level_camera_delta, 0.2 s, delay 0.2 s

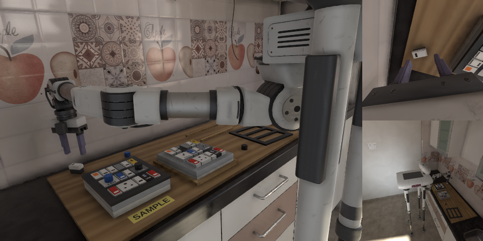R -397 301 768, 2 100 0, 96 -2 -28, 57. Base. Camera 1219, -2 27 96, 100 7 0

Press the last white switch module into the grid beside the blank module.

R493521502499499502500
